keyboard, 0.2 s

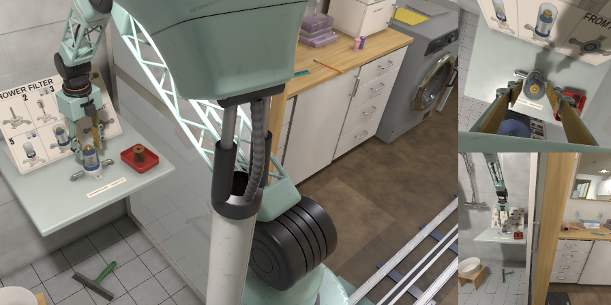R -435 1002 1172, 0 100 0, 61 0 79, 68. Base. Camera 1116, 5 64 76, 100 -7 0

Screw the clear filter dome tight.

> r1 w1 q4
